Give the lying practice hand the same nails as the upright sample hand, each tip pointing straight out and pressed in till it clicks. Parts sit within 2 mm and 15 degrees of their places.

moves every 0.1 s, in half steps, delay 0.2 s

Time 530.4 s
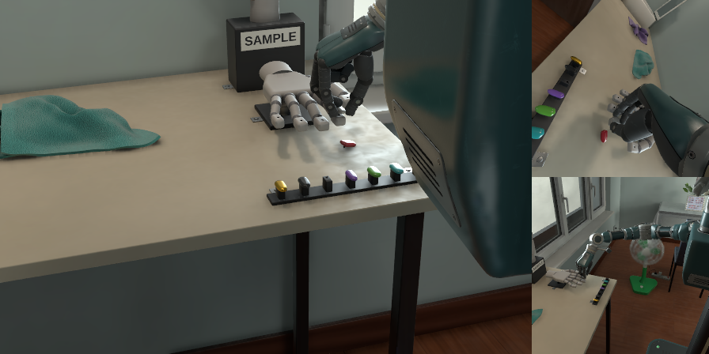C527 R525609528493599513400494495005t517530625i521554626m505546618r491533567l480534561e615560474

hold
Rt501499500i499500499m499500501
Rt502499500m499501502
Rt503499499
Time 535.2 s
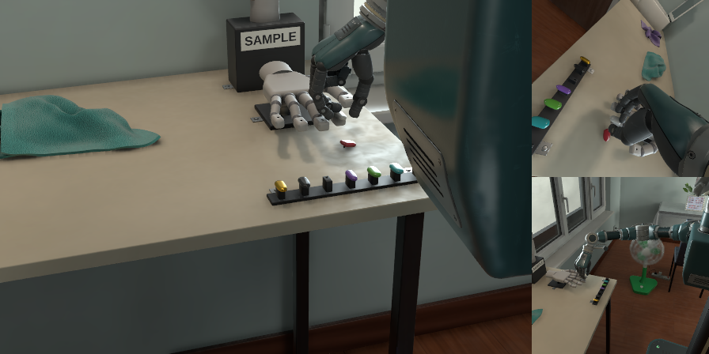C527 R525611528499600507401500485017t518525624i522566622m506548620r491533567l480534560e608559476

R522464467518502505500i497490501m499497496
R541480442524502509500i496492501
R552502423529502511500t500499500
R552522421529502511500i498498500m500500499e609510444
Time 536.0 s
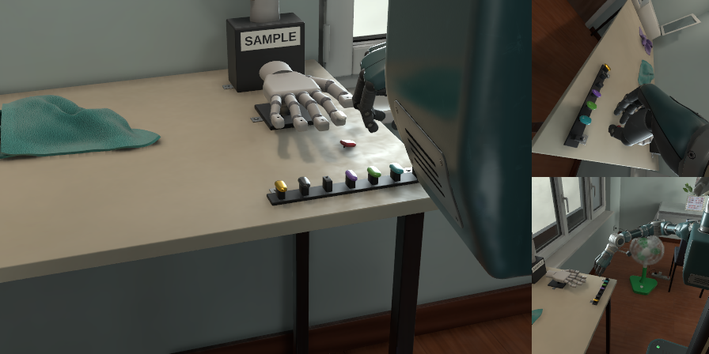C527 R539608510491593534401495487013t518525624i521559625m505546618r491533567l480534560e639558463

R511530479512500503500
R503518488
hold
hold
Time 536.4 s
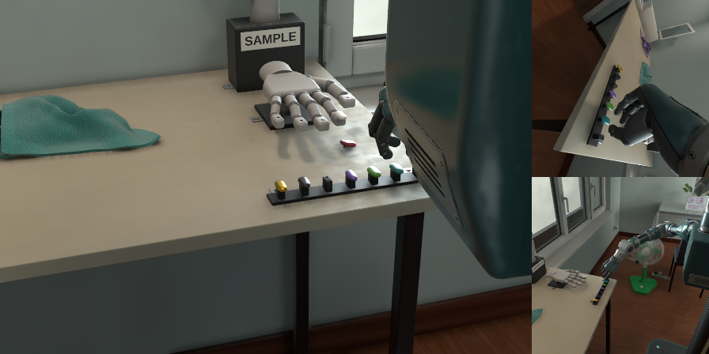C527 R544616502487588546401492487013t518525624i521559625m505546618r491533567l480534560e647562455

hold
R498500498
hold
R498502500
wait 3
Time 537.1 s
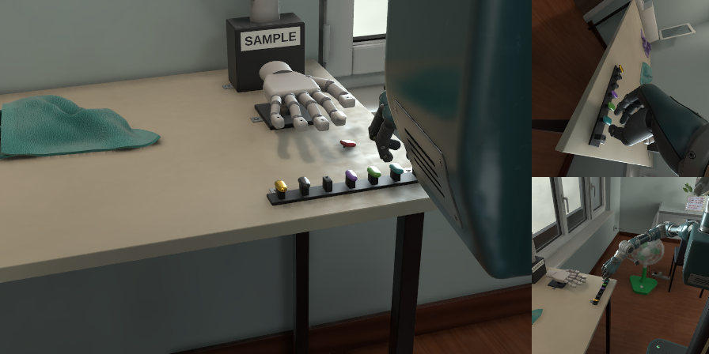C527 R543616502487588546401492486013t518525624i521559625m505546618r491533567l480534560e647563455

R498512496
R498524494
R498524494
R500518496
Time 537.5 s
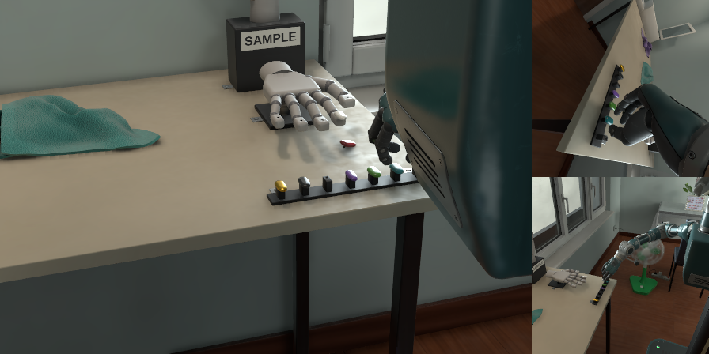C527 R543618502487588546401493486013t518525624i521559625m505546618r491533567l480534560e647563455

hold
hold
R498500498
hold
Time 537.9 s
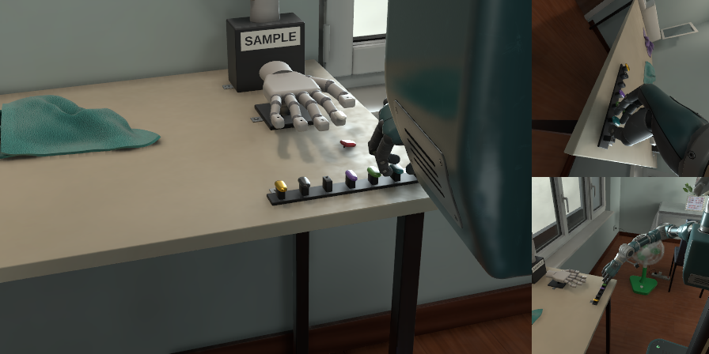C527 R543622502487588546401492487013t518525624i521559625m505546618r491533567l480534560e647565454

Rt500504500i500496500
hold
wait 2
Rt499501501i500498500
Rt499502501i501497500
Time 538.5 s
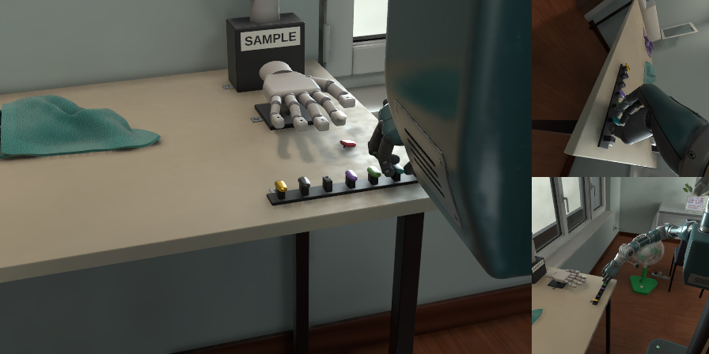C527 R543622502487588546401492486008t518528624i521555625m505546618r491533567l480534560e647565455

Rt499503501i501496500
Rt499503500
Rt500504498i499496499
Rt500502498
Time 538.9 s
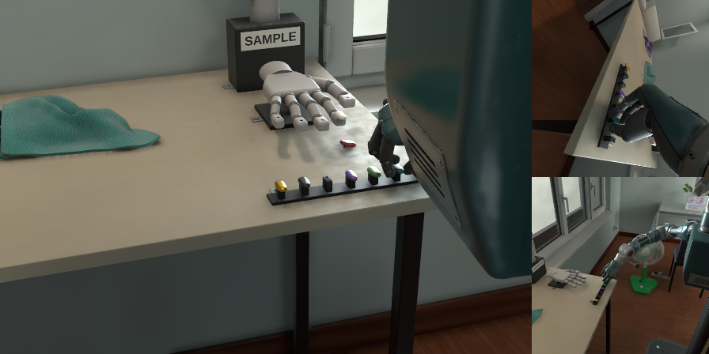C527 R543622502487588546401492486007t517528626i522554626m505546618r491533567l480534560e647565455

Rt501501498i498497498
Rt501500499i498499498
hold
hold
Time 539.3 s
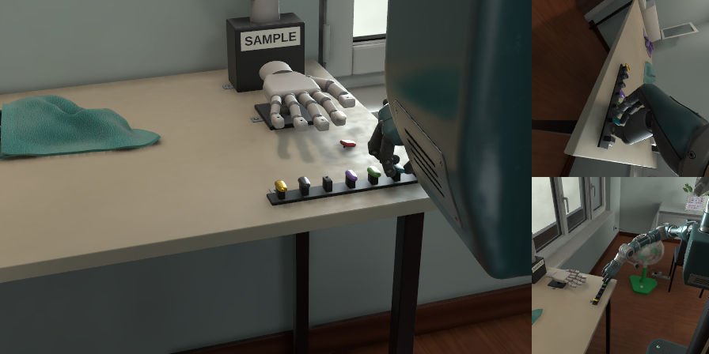C527 R543622502487588546401492486008t517527624i520553625m505546618r491533567l480534560e647565455

R498496496t501503501i503500501
R498494496t501504502i504500502
R500490496t501505501i504498501
R500486498
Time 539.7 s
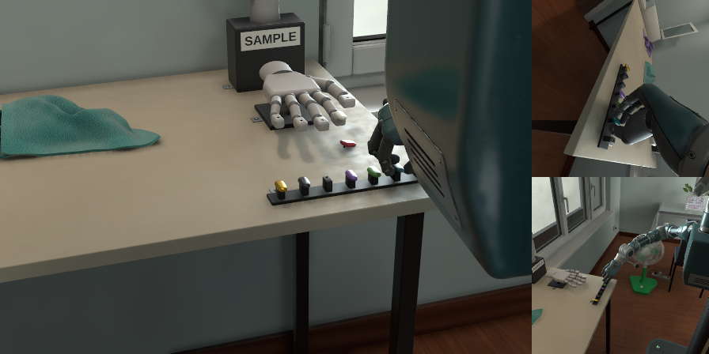C527 R543621502487588546401492486008t518528625i521555626m505546618r491533567l480534560e647565455

R498480498t500502499i499497499
R496472500t499499499i496498498
R487456511494502500500t499495499i496502499
R471442523486506499500t499494499i496504499
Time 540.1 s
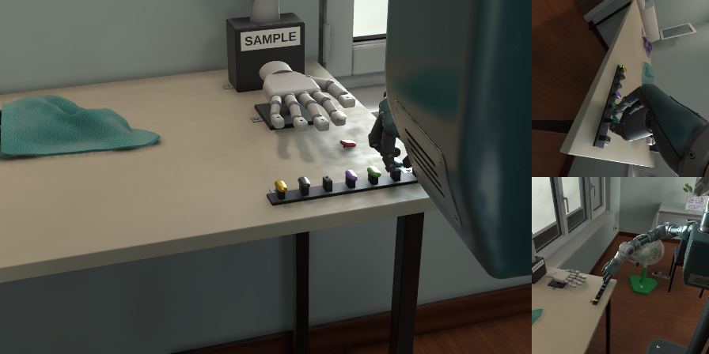C527 R543618502487588546401493487006t518530625i524555626m505546618r491533567l480534560e647564455

R448444543480508497500t499494499i496502498
R431454558476508495500t500501500i500499500e417478564
R427468560478506497500t501504500
R433482553480506497500t501505500i503498501
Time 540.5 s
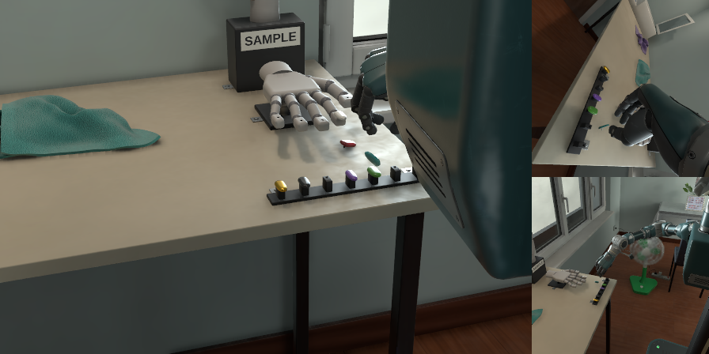C527 R538608507489592538401492491013t517524624i519557625m505546618r491533567l480534560e641561461

R444492545484506499500
R452496536488506499500
R465504526490504499500
R477508517494502498500
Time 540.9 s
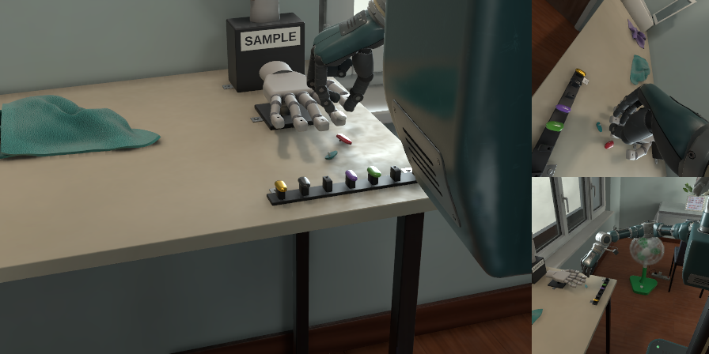C527 R522604520493597522400493497008t517528624i521555625m505546618r491533567l480534560e622558472

R490508506
R496502500500502500500
hold
hold
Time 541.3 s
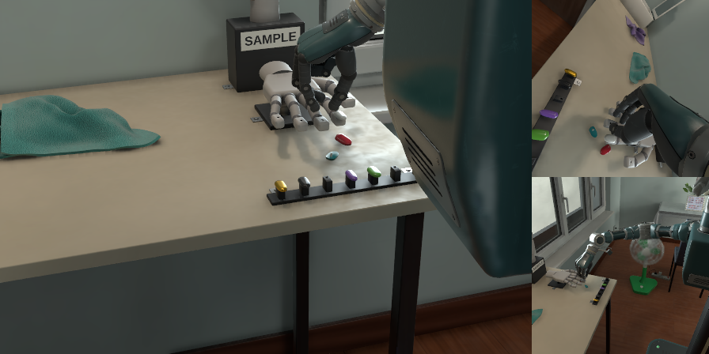C527 R518605523494598518400494499008t517528624i521555625m505546618r491533567l480534560e614559474

hold
hold
hold
hold
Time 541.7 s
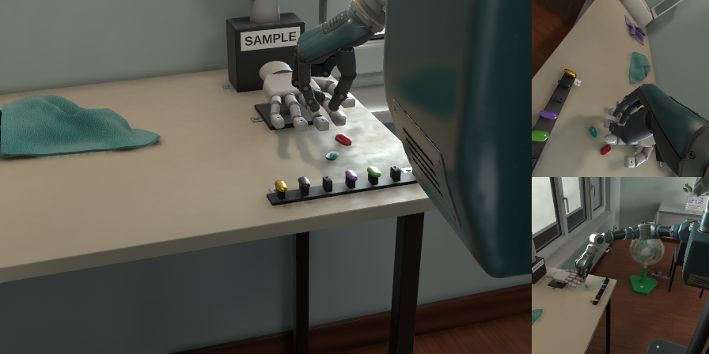C527 R518605523494598518400494499008t517528624i521555625m505546618r491533567l480534560e614559474

hold
hold
hold
hold
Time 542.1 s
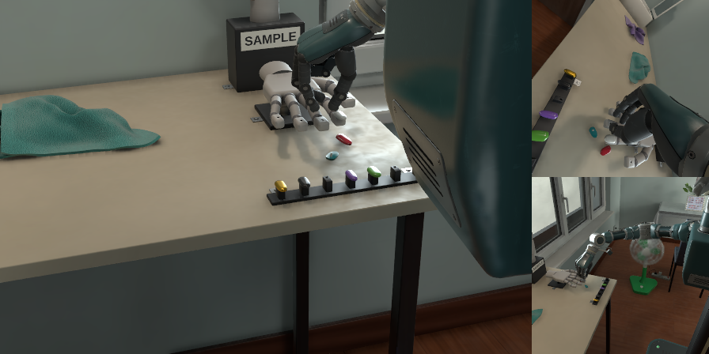C527 R518605523494598518400494499008t517528624i521555625m505546618r491533567l480534560e614559474

hold
hold
hold
hold
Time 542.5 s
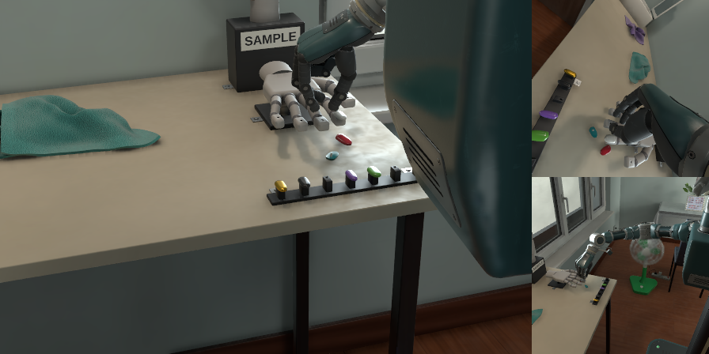C527 R518605523494598518400494499008t517528624i521555625m505546618r491533567l480534560e614559474

hold
hold
hold
hold
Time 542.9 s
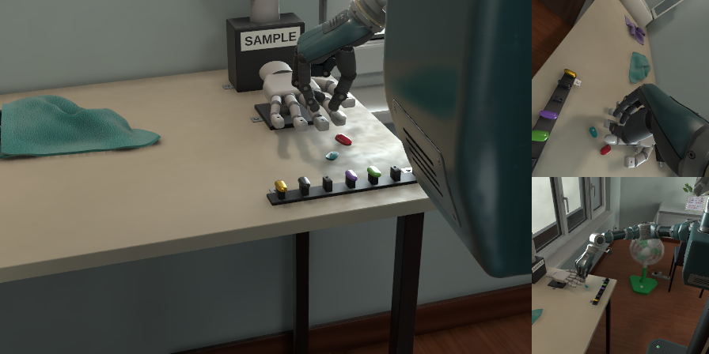C527 R518605523494598518400494499008t517528624i521555625m505546618r491533567l480534560e614559474

hold
hold
hold
hold
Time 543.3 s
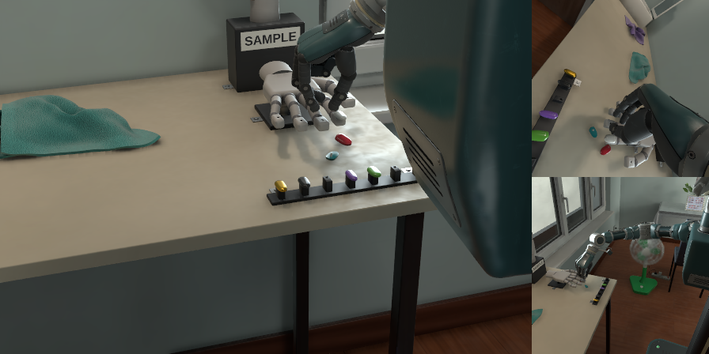C527 R518605523494598518400494499008t517528624i521555625m505546618r491533567l480534560e614559474

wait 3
Ri500512500
Ri499512500
Ri499515501
Ri500520501
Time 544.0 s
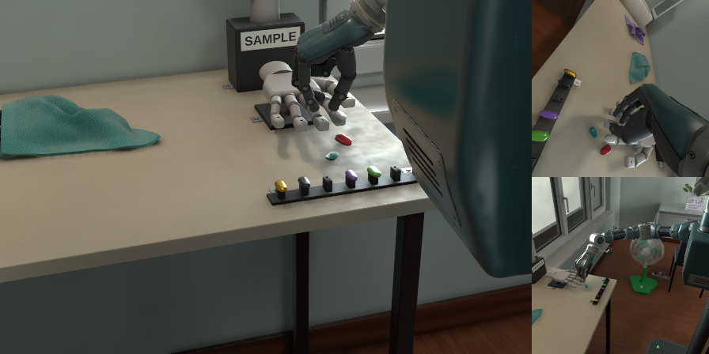C527 R518605523494598518400494499009t517528624i521557625m505546618r491533567l480534560e614559474

Ri500520500
Ri501518499
hold
hold
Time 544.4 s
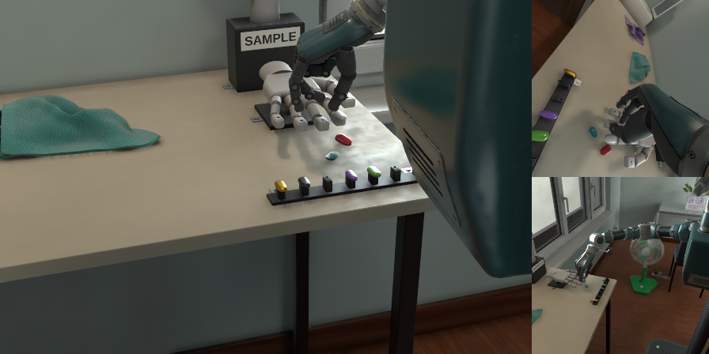C527 R518605523494598518400494499020t517528624i521581626m505546618r491533567l480534560e614559474

hold
hold
R515500481516502499500
R530500462530504496500
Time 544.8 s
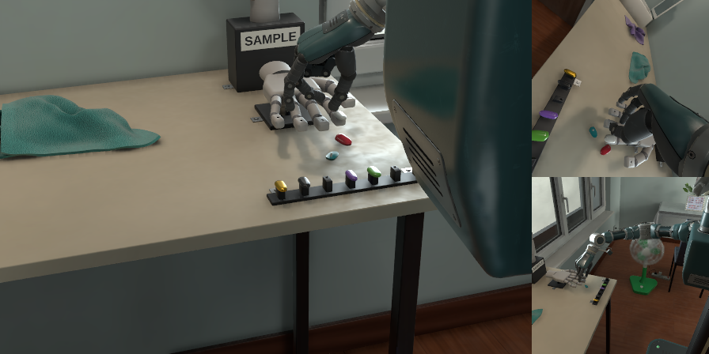C527 R518605523494598518400494499025t518528624i521590625m505546618r491533567l480534560e614559474

R538502456536508494500
R534510464538508494500
R535524474538504494500
R537538484538502492500
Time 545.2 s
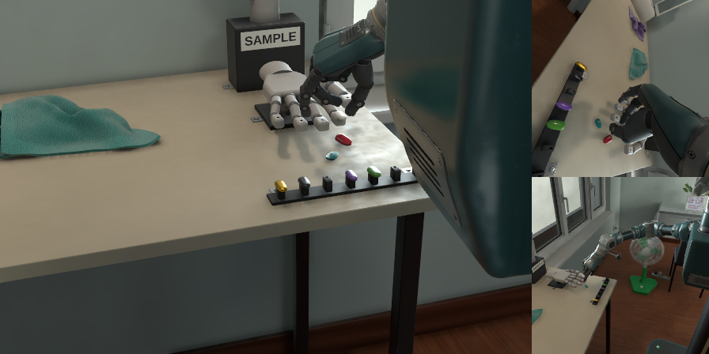C527 R525606517498592538400497502025t518528624i521591625m505546618r491533567l480534560e624558471

R534548492538500496500
R530554498538498498500
R522550507538498500500
R513542515538498500500
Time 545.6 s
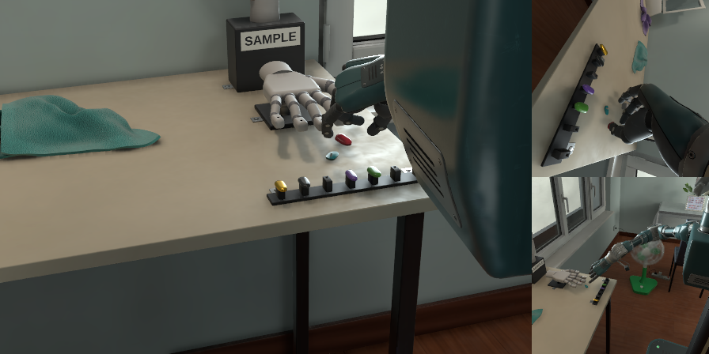C527 R533614515501578562400499503025t518528624i521591625m505546618r491533567l480534560e633565465

R503530524534498500500
R497518528528500501500
R493508528522500499500
R493504524514500499500
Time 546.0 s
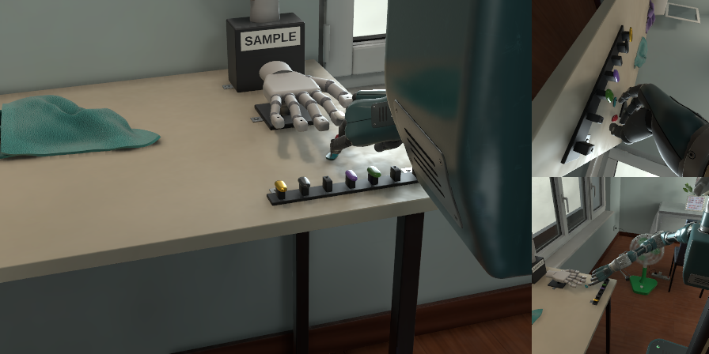C527 R535622520500560580400498502025t518528624i521591625m505546618r491533567l480534560e635577457

R495500514
R498498504
hold
hold
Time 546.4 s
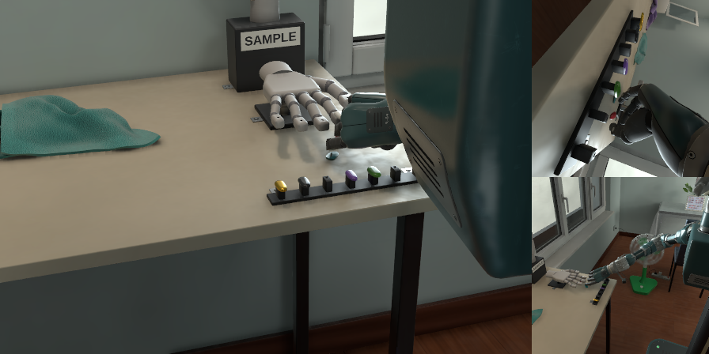C527 R534623525501553585400498502025t518528624i521591625m505546618r491533567l480534560e633581455

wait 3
Re502492504
hold
R500498498
hold
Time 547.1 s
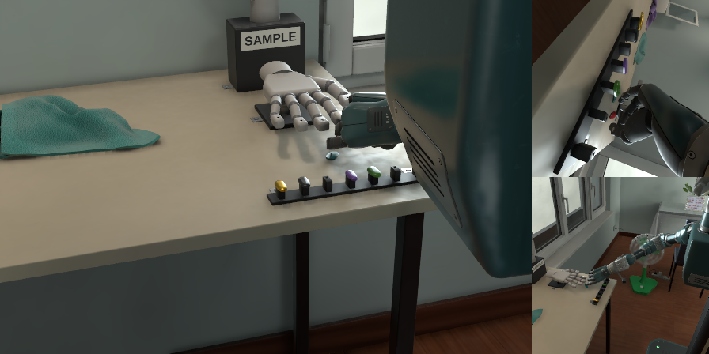C527 R534622525500553585400498502025t518528624i521591625m505546618r491533567l480534560e633580456

R498498498
R498502498
R498508496
R498512494
R500510496
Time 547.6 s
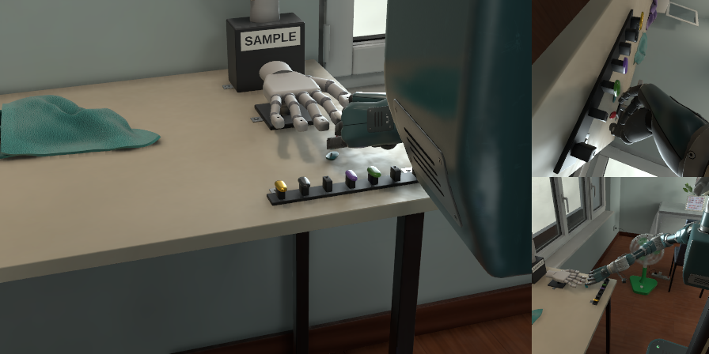C527 R534623525501553585400499502025t518528624i521591625m505546618r491533567l480534560e633580456

R500506494500498500500
R502504492496494498500
R503502486492492496500
R503500478486488497500i503501500
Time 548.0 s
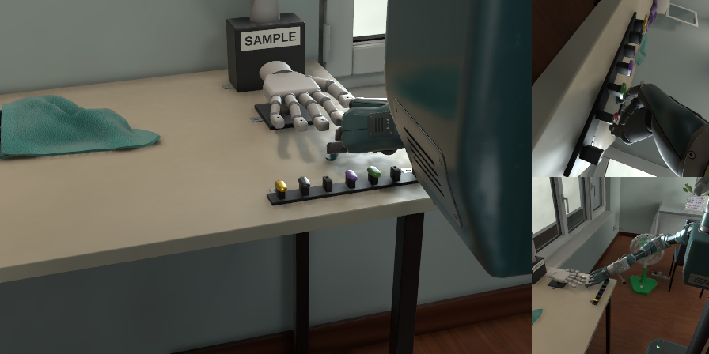C527 R534625524499553584400498501025t518528624i520590625m505546618r491533567l480534560e633581455

R505498476482486497500
R507498476482486495500i503501500
R505496476484488495500i501501500
R505496478484490495500i499500500
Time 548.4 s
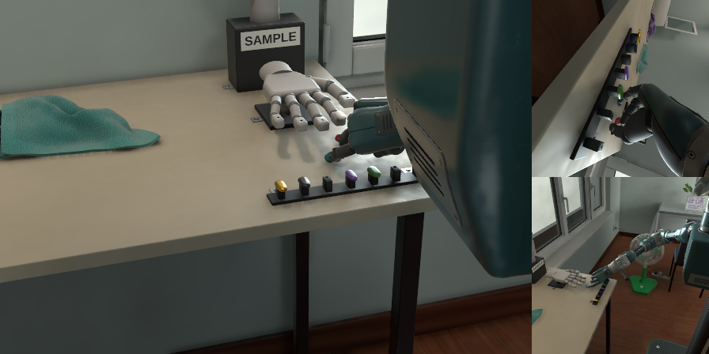C527 R536625520494562578400500492026t518528624i522591625m505546618r491533567l480534560e636574458

R503494484486494497500
R500490494490498495500i498499500
R498486502488498491500
R496480508483498487500
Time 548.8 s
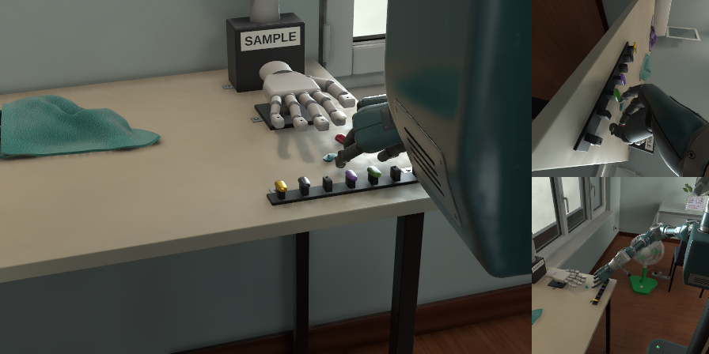C527 R536624516491571570401501486026t518528624i522591625m505546618r491533567l480534560e638565462

R498482508485498487500
R498490504i501500500
hold
hold
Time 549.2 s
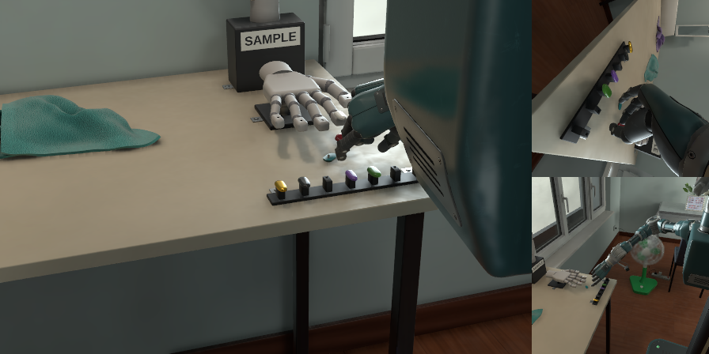C527 R536621517496578563402508484025t518528624i520590625m505546618r491533567l480534560e634554468

R494502504512506505500
R489506513523512511500
R489508515529514513500
R491506516531514510500
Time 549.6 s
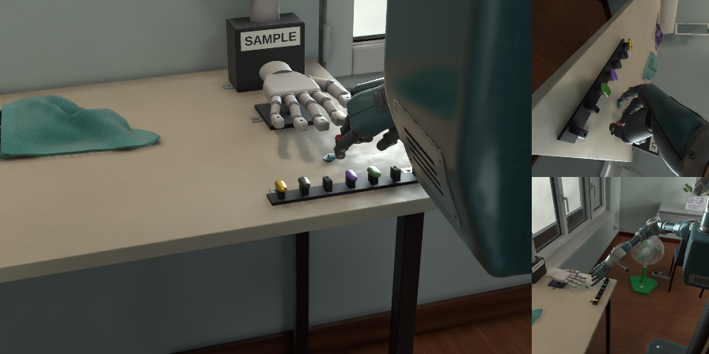C527 R536622519496574567401507487025t518528624i521590625m505546618r491533567l480534560e634555467

R491508512530510508500
R490510508528508507500
R492512504518504503500
R496512500508502502500
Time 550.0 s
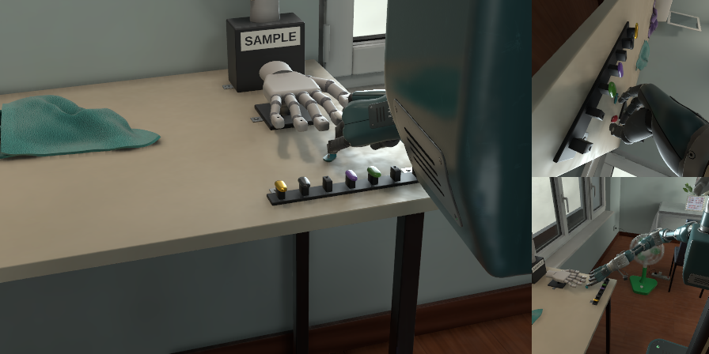C527 R534623522498560580400501496025t518528624i521590625m505546618r491533567l480534560e634572460

R498508498
R498506496
R496504492i500501500
R493502486496498498500i501502500
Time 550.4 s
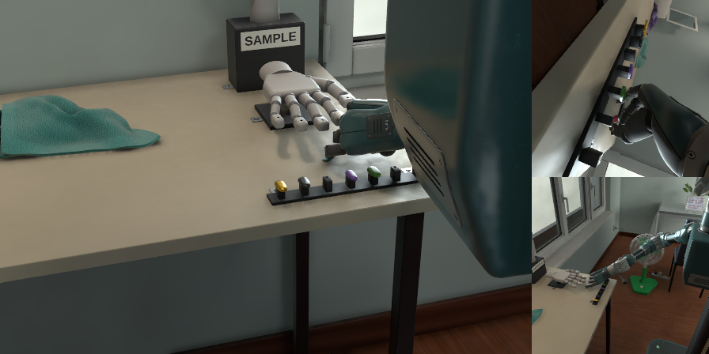C527 R534625523499553585400499499025t518528624i520590625m505546618r491533567l480534560e633579457

R489500481492496498500i502503500
R489498479488494497500i504503500
R487498477482492497500i504502500
R485498473478490495500i504501500e494452532
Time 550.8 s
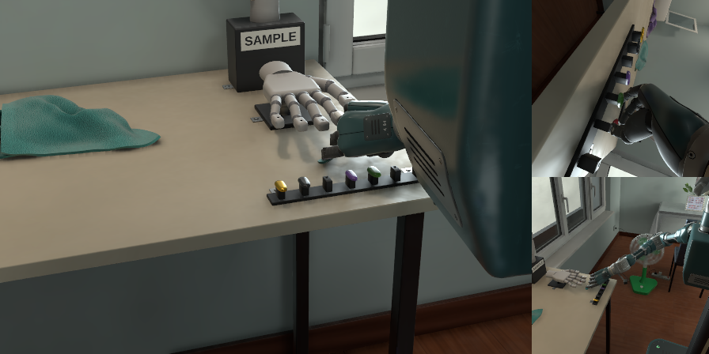C527 R532625521497556583400500497026t518528624i520591625m505546618r491533567l480534560e633578457

R482498471478488493500i504500500e490446537
R483498475478488493500i503499500
R489494485478492491500
R496488496479496487500i501500500
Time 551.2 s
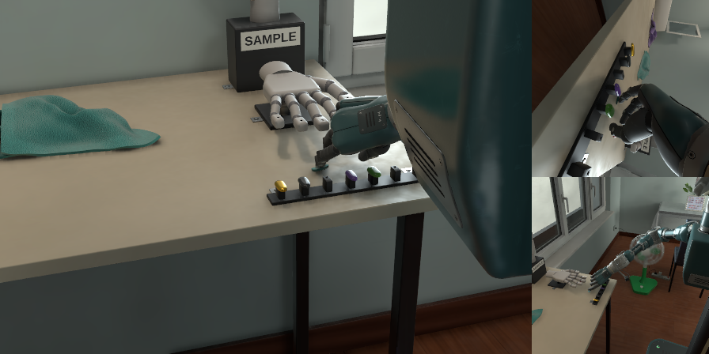C527 R529624515493568573401501489025t518528624i522591625m505546618r491533567l480534560e632569463

R493482510481496485500i498500500
R487478519481496487500i497500500
R491484512488498491500
R496492502
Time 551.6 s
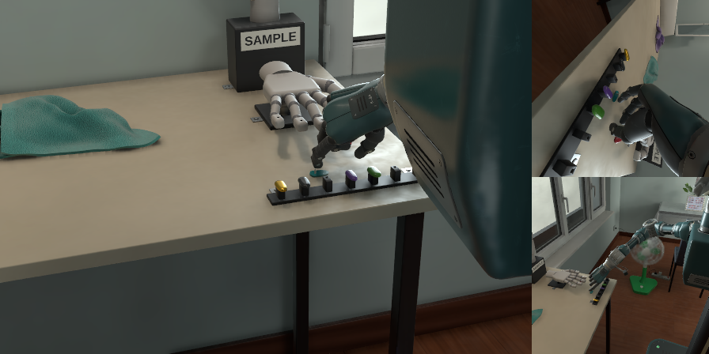C527 R527622516497579562401508485025t518528624i522591625m505546618r491533567l480534560e628557470

hold
hold
Ri500492500
Ri500479500
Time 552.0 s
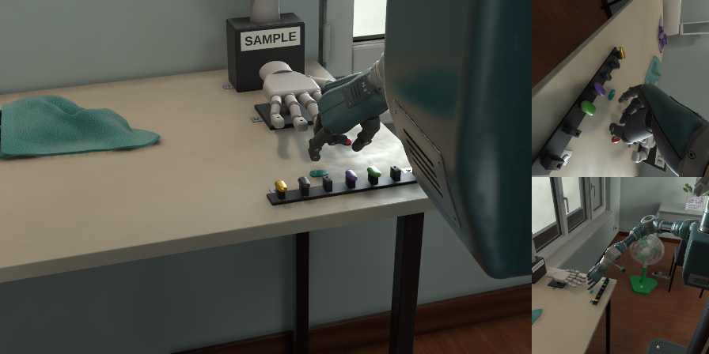C527 R527621517499581559402510484025t518528624i521591625m505546618r491533567l480534560e624551473

Ri502488503
Ri501489502
Ri500488501
Ri499483498
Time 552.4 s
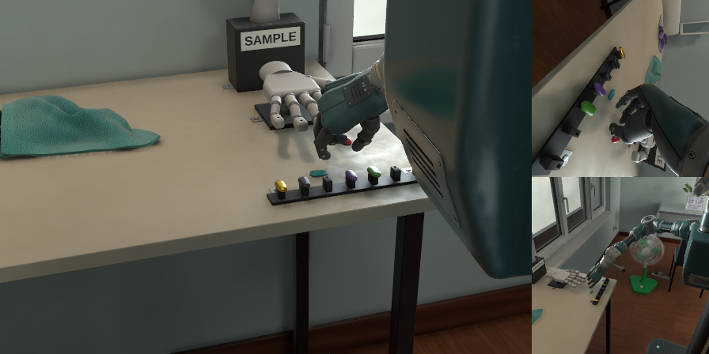C527 R527621517499581559402510484018t518528624i522576627m505546618r491533567l480534560e624551473

Ri499484497
hold
Ri500495499
hold
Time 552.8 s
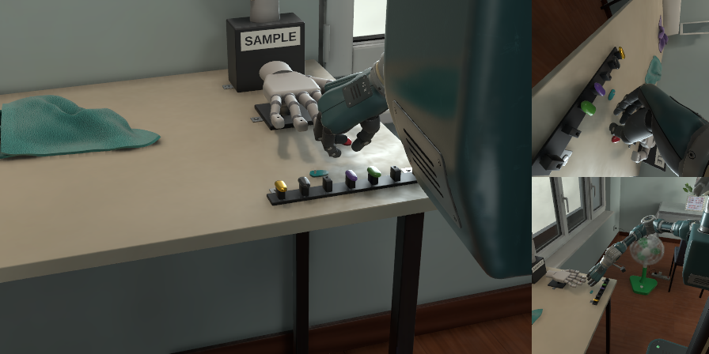C527 R527621517499581559402510484009t518528624i521557626m505546618r491533567l480534560e624551473

hold
R484508493498498508500
R467518490497496516500
R469520488497494514500
R479514489498494508500
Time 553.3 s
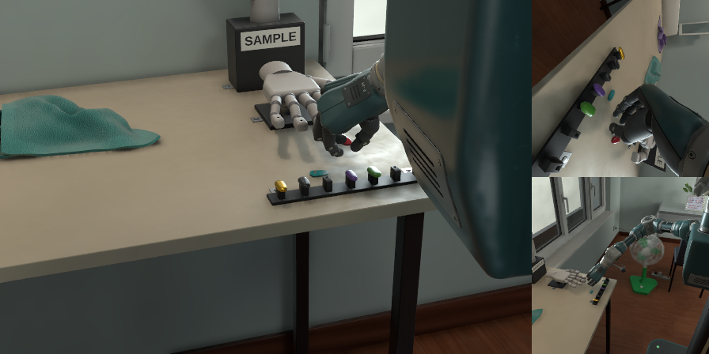C527 R525621516497581558402508484007t518528624i521554625m505546618r491533567l480534560e624552473

R494508490500496504500
R501504488
R507500486500498500500
R509498484
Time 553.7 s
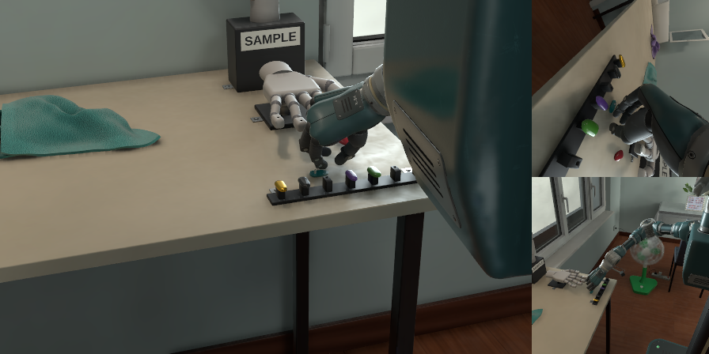C527 R521625514489582557402500480007t518528624i521554625m505546618r491533567l480534560e623556472

R507498484498500500500
R503500482496500498500
R499500482496502498500
R495498482496502498500
